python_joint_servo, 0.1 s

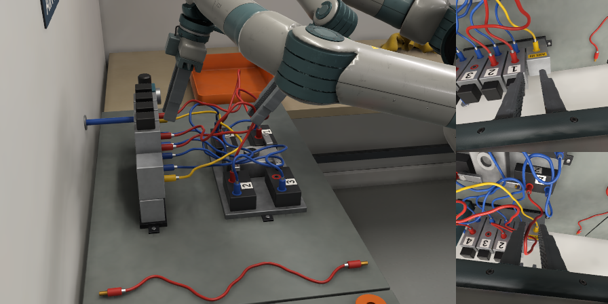R joints 111 28 -98 134 -114 85 -79, 555 -63 1065, 61 8 -79, -14 99 -1, 25. L joints 104 7 -90 72 85 -91 73, 738 -27 1093, 31 4 -95, -14 99 0, 28. Torso joints 678. Base. Camera 628 1043 1583, -1 -88 -48, -100 1 0
right.servo_j([1.930, 0.492, -1.709, 2.346, -1.984, 1.484, -1.382])
right.gripper.move(0.025)
left.servo_j([1.815, 0.114, -1.562, 1.253, 1.478, -1.584, 1.275])
left.gripper.move(0.028)
torso.move(0.678)
base.move(0.000, 0.000, 0.000)

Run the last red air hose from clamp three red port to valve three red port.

right.servo_j([1.949, 0.357, -1.644, 2.249, -1.754, 1.480, -1.362])
right.gripper.move(0.028)
left.servo_j([1.780, 0.245, -1.581, 1.345, 1.443, -1.547, 1.249])
left.gripper.move(0.031)
torso.move(0.677)
